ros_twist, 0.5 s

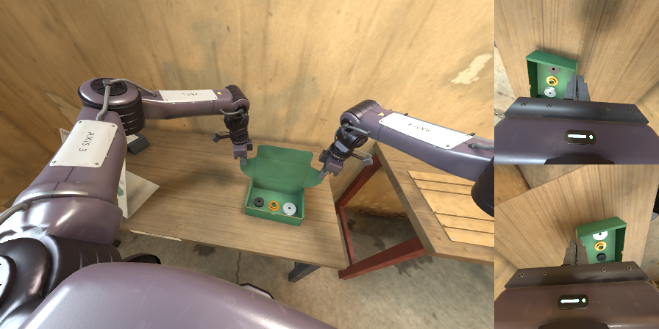R 616 -112 187, -1 12 -99, -100 4 2, 2. L 578 203 187, 2 -12 -99, 96 29 -1, 2. Base. Head 20 48. Camera 133 28 709, 62 23 -75, 34 -94 0

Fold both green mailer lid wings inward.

right_twist: {linear: {x: -0.054, y: 0.014, z: -0.002}, angular: {x: 0.01, y: -0.07, z: -0.96}}
right_gripper: {position: 0.004}
left_twist: {linear: {x: -0.049, y: -0.027, z: -0.002}, angular: {x: 0.01, y: -0.07, z: 0.96}}
left_gripper: {position: 0.004}
cmd_vel: {linear: {x: 0.000, y: 0.000}, angular: {z: 0.000}}
head: {pan: 0.00, tilt: 0.00}
